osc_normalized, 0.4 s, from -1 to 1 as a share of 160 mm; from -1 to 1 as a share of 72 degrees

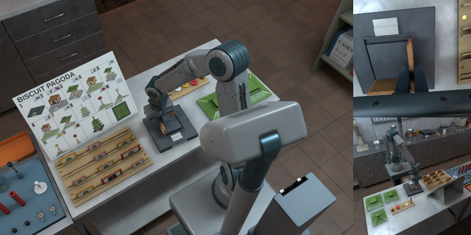R 460 83 62, 0 0 -100, 8 100 0, 7. Base. Camera -240 425 1195, 49 -30 -82, -53 -85 -1

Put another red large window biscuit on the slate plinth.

[0.000, 0.000, 0.000, 0.000, 0.000, 0.000, 0.57, 0.000, 0.000, 0.000]
